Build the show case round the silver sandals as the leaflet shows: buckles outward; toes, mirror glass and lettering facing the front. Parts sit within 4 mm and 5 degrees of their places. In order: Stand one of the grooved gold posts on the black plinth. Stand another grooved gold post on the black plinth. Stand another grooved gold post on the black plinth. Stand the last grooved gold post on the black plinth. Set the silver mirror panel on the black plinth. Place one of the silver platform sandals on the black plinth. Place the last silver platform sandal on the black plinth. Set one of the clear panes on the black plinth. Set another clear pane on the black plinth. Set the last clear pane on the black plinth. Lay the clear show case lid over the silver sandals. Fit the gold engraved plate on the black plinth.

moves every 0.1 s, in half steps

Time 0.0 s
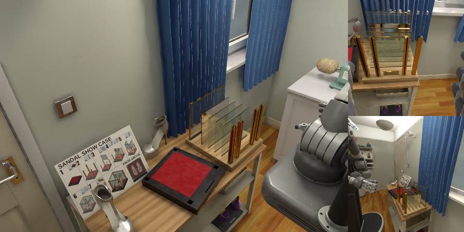C535 R648678491445530578581498559152t500408676i530590678m500590678r470590678e663561437

hold
R500494500
R500480500e500482500
R498464499e502464501
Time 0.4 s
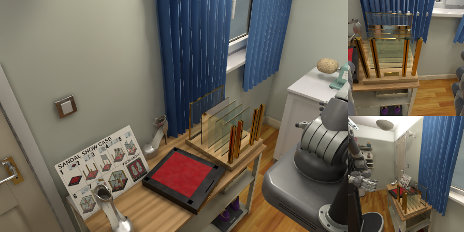C535 R648675491445530578581498559152t500408676i530590678m500590678r470590678e663559437

R500454500e498454499
R500450500e492452497
R500454500e494456498
R500462500e502462501
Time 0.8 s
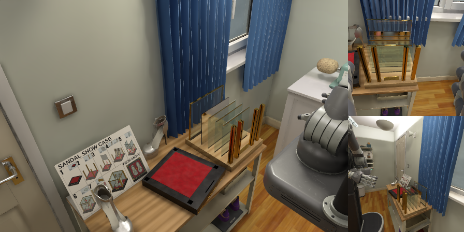C535 R648666491445530578581498558152t500408676i530590678m500590678r470590678e662549436

R500474500e512472507
hold
hold
hold
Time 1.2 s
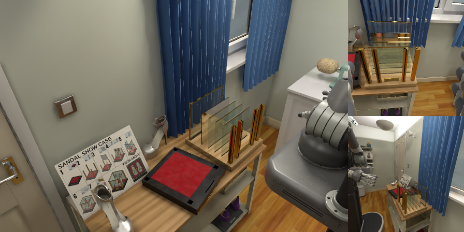C535 R648663491445530578581498559152t500408676i530590678m500590678r470590678e663546437

hold
hold
B502500502
B512500511
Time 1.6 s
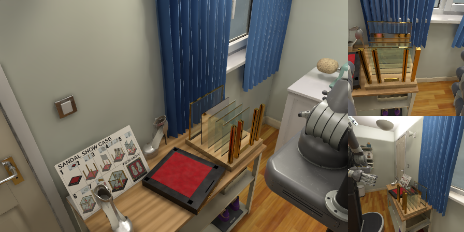C535 R647662492444530577581498559152t500408676i530590678m500590678r470590678e663545438

B528501524
B541501535
R491502507 B546502538
B544501538
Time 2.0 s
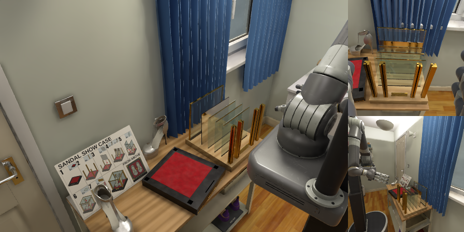C535 R622663508436530571574498568152t500408676i530590678m500590678r470590678e647545453

R501498496 B533501527
B517500515
hold
R508498495
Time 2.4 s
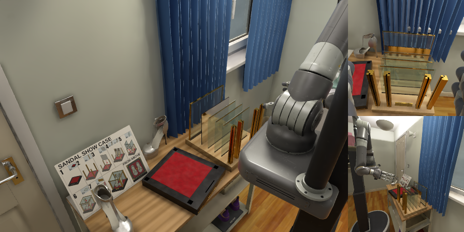C535 R614662513434530568571498570152t500408676i530590678m500590678r470590678e637545462

hold
hold
hold
hold
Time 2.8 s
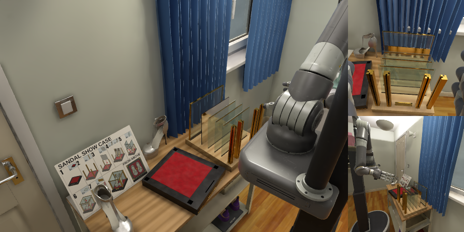C535 R614662513434530568571498570152t500408676i530590678m500590678r470590678e637545461

R498504499t500501500i500499500m500499500r500499500
R494514500t500510500i500490500m500490500r500490500
R485532499500502500500t500512500i500488500m500488500r500488500
R480550497497504501500t500510499i500489499m500489499r500489499
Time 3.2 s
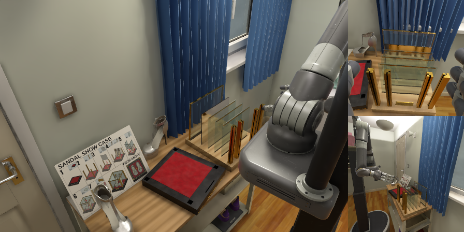C535 R612668512434530569572498569138t500418677i530579679m500579679r470579679e639548463

R470566495t500508499i500490499m500490499r500490499
R462576495498502499500t500507500i500489500m500489500r500489500
R456578492496504499500t500506500i500488500m500488500r500488500
R453574489t500507500i500488500m500488500r500488500
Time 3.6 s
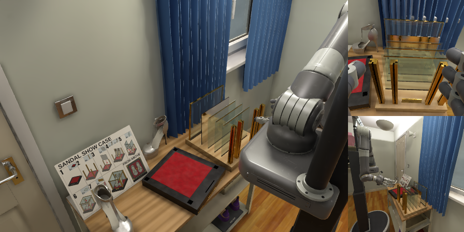C535 R603684511436531570573500568117t500426676i530566678m500566678r470566678e647562473

R457562491t500508499i500488500m500488500r500488500
R465550491498502499500t500508499i500488500m500488500r500488500
R477532494t500509499i500488500m500488500r500488500
R487516495t500510500i500488500m500488500r500488500
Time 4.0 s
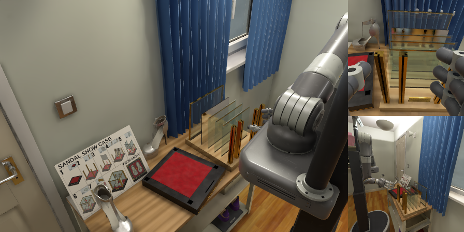C535 R596694510436531570574500567093t500435676i530551678m500551678r470551678e651575478

Rt500511500i500488500m500488500r500488500
Rt500511500i500488500m500488500r500488500
Rt500511500i500488500m500488500r500488500
R500500500t500511500i500489500m500489500r500489500
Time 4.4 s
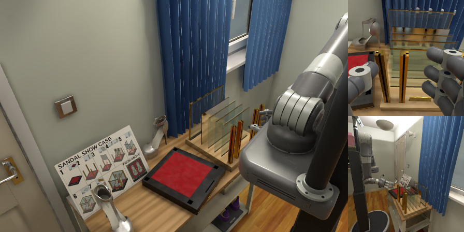C535 R596694509436532570574500567069t500446676i530538678m500538678r470538678e651576479

Rt500512500i500495500m500495500r500495500
Rt500512500i500496500m500496500r500496500
Rt500512500
Rt500512500i500498500m500498500r500498500
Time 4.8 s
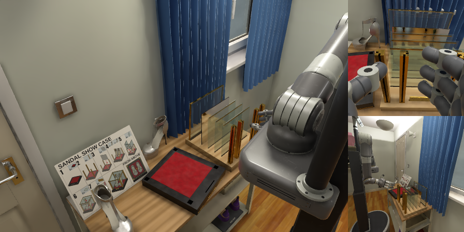C535 R596694509436532570574500567048t500461676i530531678m500531678r470531678e651576479

Rt500505499i500496499m500496499r500496499
R499502502t500504500i500495500m500495500r500495500
R496506505t500505500
R490516509
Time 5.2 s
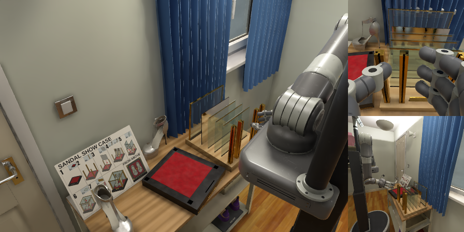C535 R595695510436532570574500567037t500467676i530527678m500527678r470527678e651576479

R481528518t500505500
R473538526498500499500t500502500i500498500m500498500r500498500
R470542530t500507498i500496499m500496499r500496499
R472540530t500501500i500501500m500501500r500501500
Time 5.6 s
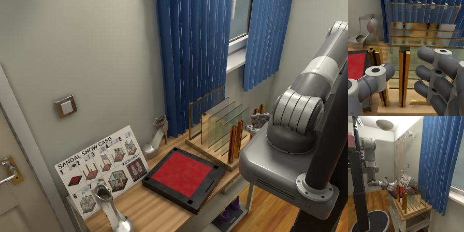C535 R589704516436532570574500568029t500472675i530524678m500524678r470524678e649585486

R473534526
R474528525
R474522525i500501500m500501500r500501500
R477520523
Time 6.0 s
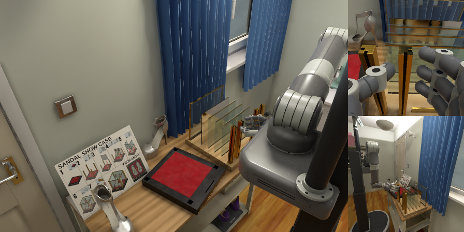C535 R584710522436532570574500568032t500471675i530527678m500527678r470527678e646591491

R479518522
R482514519
R488508510
R494504504t500504500i500496500m500496500r500496500
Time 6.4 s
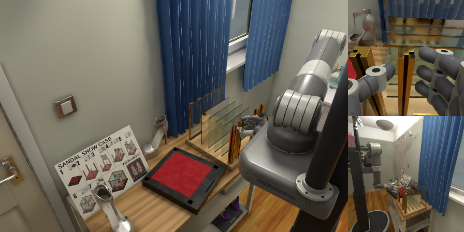C535 R580713525436532570574500567032t500471676i530527678m500527678r470527678e643595494

R499502502
R499502502t500504500i500496500m500496500r500496500
Rt500504500i500496500m500496500r500496500
Rt500504500i500496500m500496500r500496500
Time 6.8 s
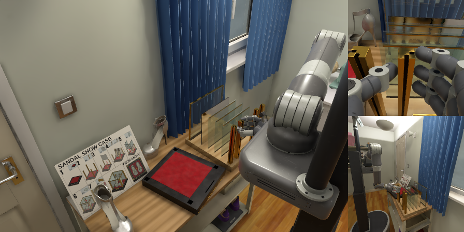C535 R580713526436533570574500567022t500476675i530521678m500521678r470521678e642595495

Rt500504500i500496500m500496500r500496500
Rt500499500i500496500m500496500r500496500
Rt500500501i500501500m500501500r500501500
Rt500507498i500498499m500498499r500497499
Rt500516494i500494498m500494498r500494498
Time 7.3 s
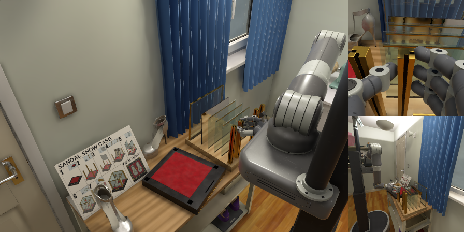C535 R580713526436533570574500567020t500477676i530520678m500520678r470520678e642595495

Rt500522490i500489496m500489496r500489496
Rt500520491i500489496m500489496r500488496
Ri500488496m500488496r500487496
hold
hold
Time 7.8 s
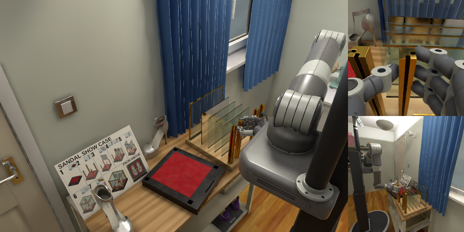C535 R580713526436533570574500567016t500479675i530519678m500519678r470519678e642595495

R500490500i500489496
R500478500
R501452498500498500500
R503428492500496500500
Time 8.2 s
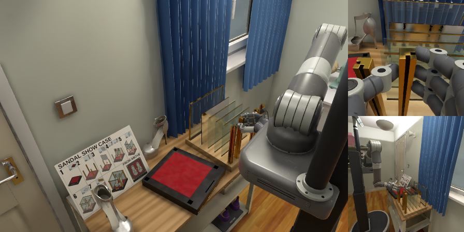C535 R581706526436533569573500568016t500479675i530519678m500519678r470519678e641589494

R507430481500490500500
R510448467500480500500e503442469
R511468457502472501500
R508486448501466503500
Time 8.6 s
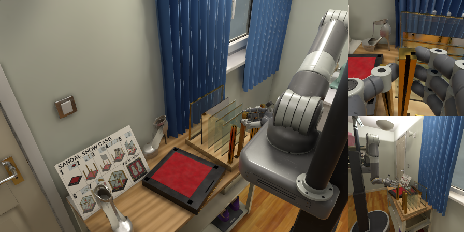C535 R582696519428533560564499577016t500479675i530519678m500519678r470519678e640575488

R497494444499462502500
R486494444500460500500
R473494445500460500500
R464496447500462500500
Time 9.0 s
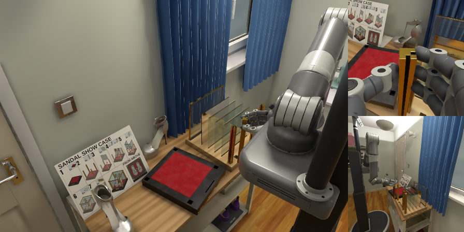C535 R578694504412533534536500593016t500479675i530519678m500519678r470519678e640573487

R455496448499462502500
R447494447499460502500
R440494448500460500500
R433496450500462500500
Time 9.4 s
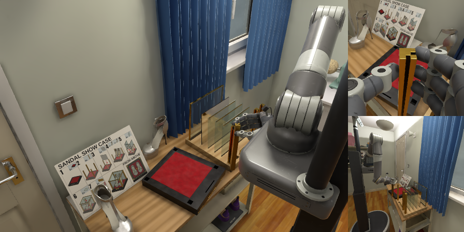C535 R566693492406533507508500600016t500479675i530519678m500519678r470519678e633572491

R429496451500462500500
R425496449500462500500
R424498451500462500500
R422498452500462500500
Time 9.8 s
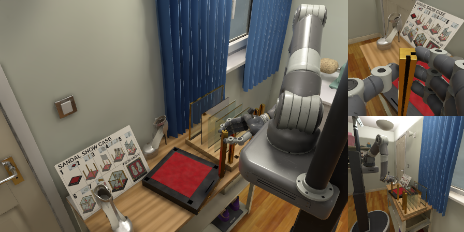C535 R549693481408533480479500598016t500479675i530519678m500519678r470519678e619571497

R421498454500462500500
R419500454500462500500
R420502452500464500500e408506520
R422504452500464500500
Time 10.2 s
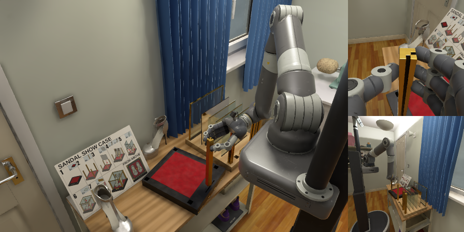C535 R531693469417533454451500587016t500479675i530519678m500519678r470519678e601572503

R423504455500464500500
R427506454500464500500
R431510456500464500500
R435510457500466500500
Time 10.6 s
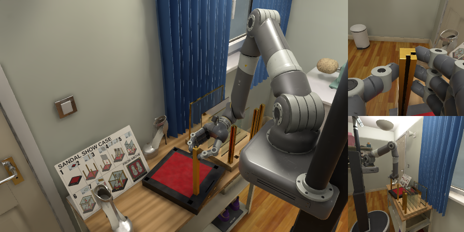C535 R515696459434533433429500570016t500479675i530519678m500519678r470519678e581575505

R449514464500472500500
R467520475500480500500
R483522488500490500500
R495520496
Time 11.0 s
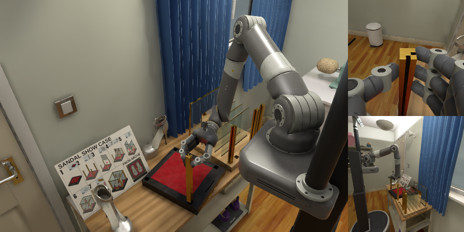C535 R508700454443533424420500560016t500479675i530519678m500519678r470519678e569581505

R500514500t500519492r500487494
R502506501
R502502501
hold
hold
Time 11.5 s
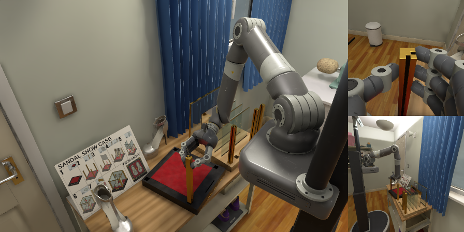C535 R508702454443533425420500561016t500479675i530519678m500519678r470519677e569583506

R500500500
R499502502
R499506502
R499510502
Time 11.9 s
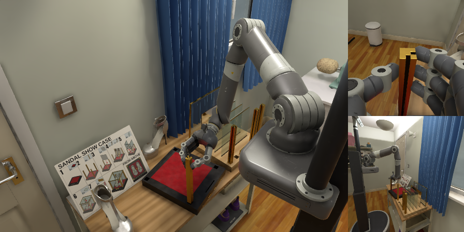C535 R508703454443533425420500561016t500479675i530519678m500519678r470519677e569584506

R499510502
R500510500
R500510500
R500508500
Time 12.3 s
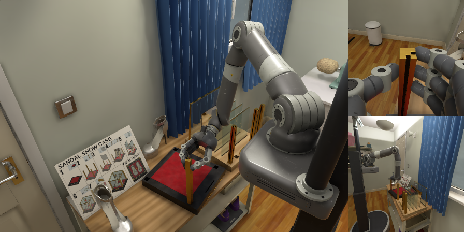C535 R508706454443533425420500561016t500479675i530519678m500519678r470519677e568586507

R500504500
hold
R502500501
hold
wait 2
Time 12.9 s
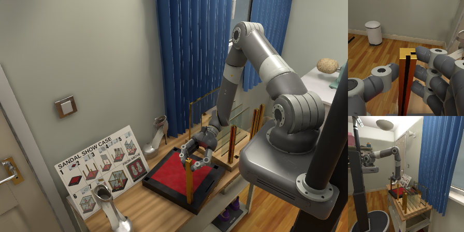C535 R508706454443533425420500561016t500479675i530519678m500519678r470519677e568587507

R500502500
R500506500
R500514500
R500520500
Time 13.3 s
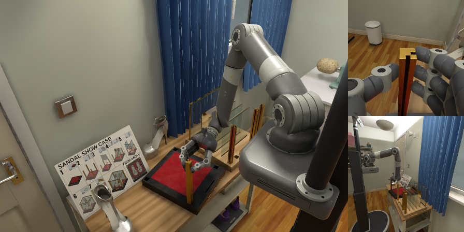C535 R508709454443533425420500561016t500479675i530519678m500519678r470519677e568589508

R500522500
R500520500
R501514498
R500508500
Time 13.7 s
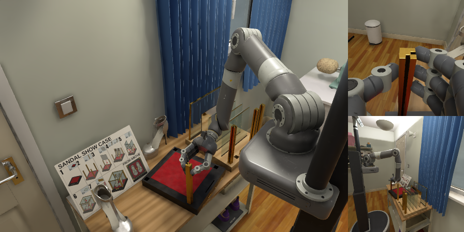C535 R508713454443532425420500561016t500479675i530519678m500519678r470519677e568593509

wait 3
Rt500510497i500494498m500494498r500494498
Rt500499500i500499500m500499500r500499500
Rt500499500i500502500m500502500r500502500
R500500500t500498500i500503500m500503500r500503500
Rt500497500i500504500m500504500r500504500
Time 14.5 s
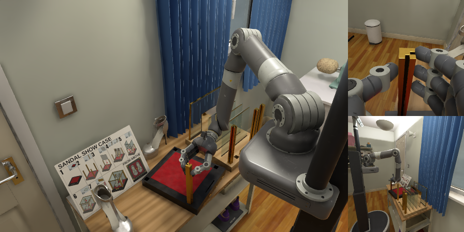C535 R508713454443533425420500561021t500477676i530521678m500520678r470521678e568594509

Rt500495500i500506500m500506500r500505500
Rt500495500r500505500
Ri500504500m500504500
hold
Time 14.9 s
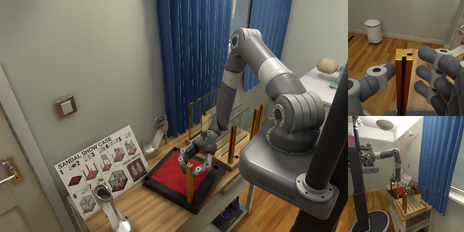C535 R508713454443533425420500561030t500472676i530526678m500526678r470525678e568594509

Rt500499500
Rr500501500
hold
hold
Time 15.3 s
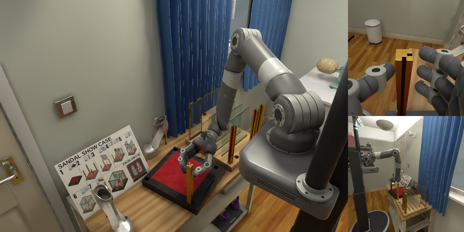C535 R508713454443533425420500561033t500471676i530527678m500527678r470527678e568594509

hold
hold
R503496503e491494497
R509490512e495488496
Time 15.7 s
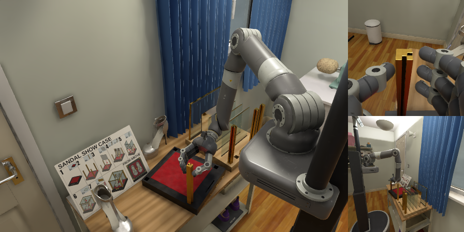C535 R508713454443533425420500561033t500471676i530527678m500527678r470527678e567593509

R518480526i500499500r500499500e514476497
R531470539500502500500
R545468546500508500500
R554472550497516501500
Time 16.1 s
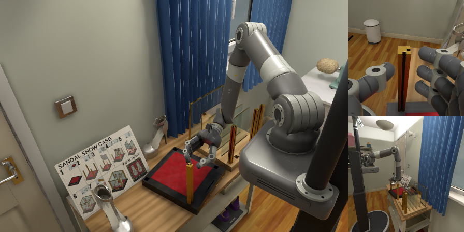C535 R515707462441533427422500563033t500471676i530526678m500527678r470526678e573587508

R561480548497526503500
R565488543497532503500
R566494541495534502500m500499500
R562496535496534501500
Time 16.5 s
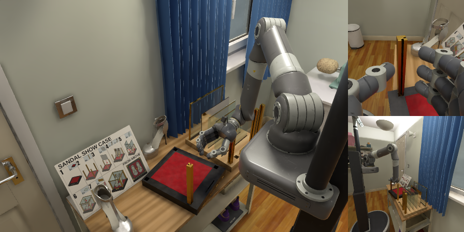C535 R529704473425531442439501579033t500471676i530526678m500527678r470526678e592585509

R559496532497536501500
R556496529497536501500e572498490
R554498528497536501500
R550498527498536499500
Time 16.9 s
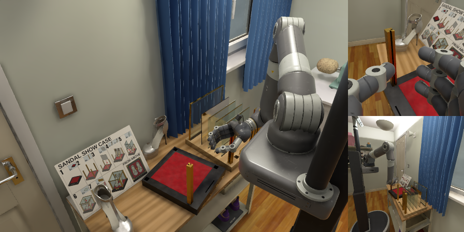C535 R541703480411529464463502593032t500471676i530526678m500526678r470526678e609584506

R547498523498536499500
R548500522498536499500
R546500521498536499500
R543500522501536498500
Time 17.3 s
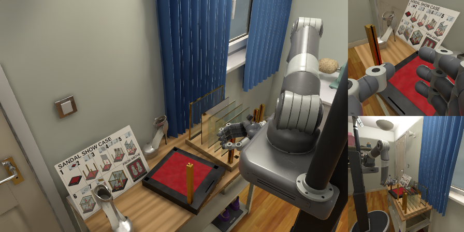C535 R552703486405530490490503599032t500471676i530526678m500526678r470526678e624584501

R541502521501536498500
R539502521498536499500
R537502520498536499500
R537500520501536498500
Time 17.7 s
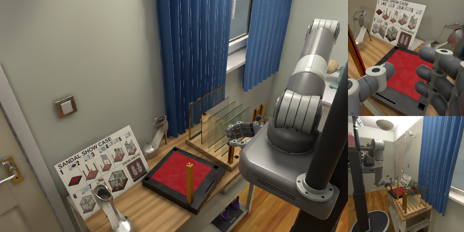C535 R561703492406531516518504598032t500471676i530526678m500526678r470526678e636585496

R537500522501536496500
R535502521501536498500
R533502521501536498500
R534502523501536498500
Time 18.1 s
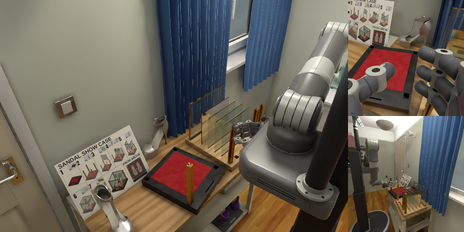C535 R569704497415532542545503589032t500471676i530526678m500526678r470526678e646586489

R532502524503536499500
R532502524503536499500
R530502524501534496500
R525502520501528498500
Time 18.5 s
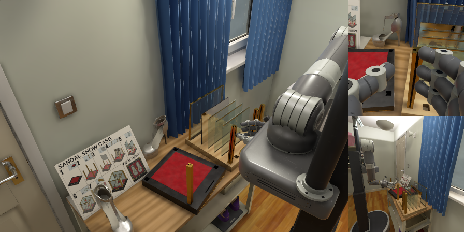C535 R577704503430533563567501574032t500471676i530526678m500526678r470526678e653590484

R514500514503518499500
R507500509503510499500
R503500503
hold
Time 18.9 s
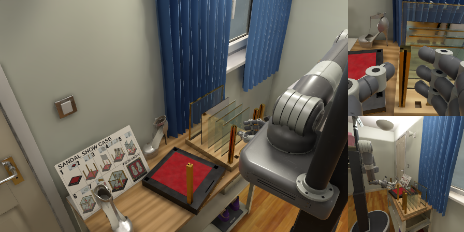C535 R579704505436533570573499568032t500471676i530526678m500526678r470526678e656592482

hold
R497504503
R490510509
R483516517
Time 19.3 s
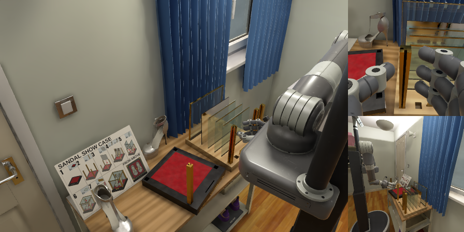C535 R578706507436533570573499568032t500471676i530526678m500526678r470526678e655593483

R477522523500502500500
R476522525
R476520525
R477518523
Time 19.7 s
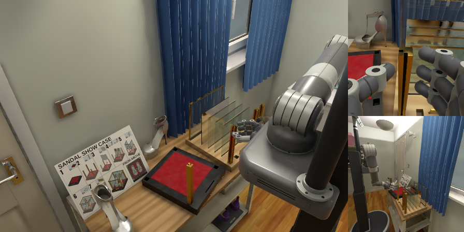C535 R572711513436532570574500567032t500471676i530526678m500526678r470526678e652599488

R480516520
R486510514
R493506508t500504500i500496500m500496500r500497500
Rt500505500i500495500m500495500r500496500
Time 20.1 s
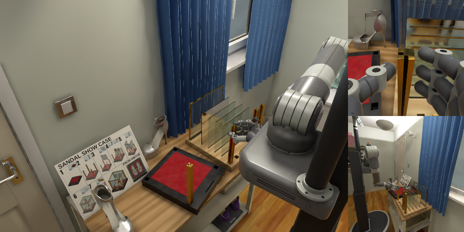C535 R570713515436532570574500567031t500471676i530526678m500525678r470526678e649601491

R497502501
Rt500505500i500495500m500495500r500496500
R500500500t500505500i500495500m500495500r500496500
Rt500505500i500495500m500495500r500496500
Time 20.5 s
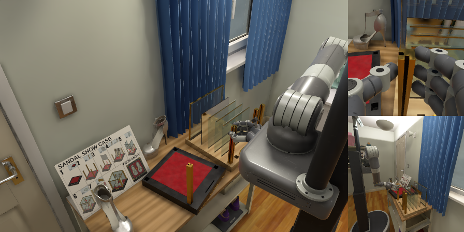C535 R569713516437532570574500567019t500477676i530519678m500519678r470520678e649601492

Rt500499500i500499500m500501500r500496500
Ri500501500m500501500r500496501
Rt500506498i500497499m500497499r500499500
Rt500515495i500492498m500492498r500496498
Rt500523491i500488496m500488496r500492496
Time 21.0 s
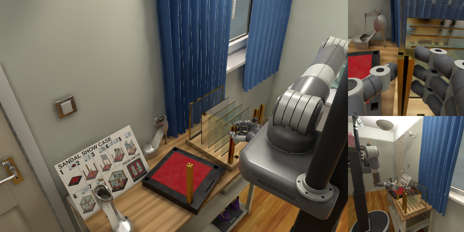C535 R569713516437533570574499567018t500478676i530519678m500519678r470519678e649601492

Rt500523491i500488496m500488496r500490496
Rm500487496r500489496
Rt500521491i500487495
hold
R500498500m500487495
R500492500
